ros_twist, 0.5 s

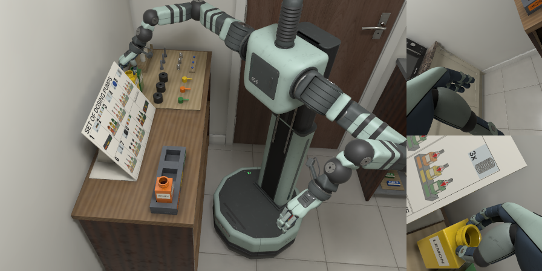R 437 -536 161, -1 -1 -100, 97 -23 -1, 29, tips 13 19 104, 21 60 105, 5 62 105, -8 35 47. L 341 417 193, 1 0 -100, -100 6 -1, 81, tips 13 10 103, 18 -89 104, 3 -89 105, -11 -90 102. Base. Camera 831 685 1067, -38 -57 -73, -84 55 0

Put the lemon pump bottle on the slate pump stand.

right_twist: {linear: {x: -0.063, y: 0.018, z: 0.170}, angular: {x: 0.01, y: -0.01, z: 0.26}}
right_gripper: {position: 0.015}
right_thumb: {thumb_x: 0.000, thumb_y: 0.000, thumb_z: 0.000}
right_index: {index_x: 0.000, index_y: 0.000, index_z: 0.000}
right_middle: {middle_x: 0.000, middle_y: 0.000, middle_z: 0.000}
right_ring: {ring_x: 0.000, ring_y: 0.002, ring_z: -0.001}
left_twist: {linear: {x: 0.000, y: 0.000, z: 0.000}, angular: {x: 0.00, y: 0.00, z: 0.00}}
left_gripper: {position: 0.081}
left_thumb: {thumb_x: 0.000, thumb_y: 0.000, thumb_z: 0.000}
left_index: {index_x: 0.000, index_y: 0.000, index_z: 0.000}
left_middle: {middle_x: 0.000, middle_y: 0.000, middle_z: 0.000}
left_ring: {ring_x: 0.000, ring_y: 0.000, ring_z: 0.000}
cmd_vel: {linear: {x: 0.000, y: 0.000}, angular: {z: 0.000}}
